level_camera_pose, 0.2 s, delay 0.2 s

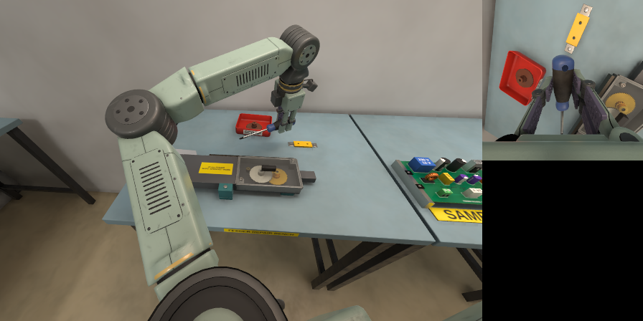R 142 337 519, 6 96 26, 33 23 -92, 32. Base. Head -17 45. Camera 458, 0 71 71, 100 0 0
R535584380506596526533523408032 B500500500 E500500

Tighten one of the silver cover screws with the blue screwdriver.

R537576383507586551577528442000
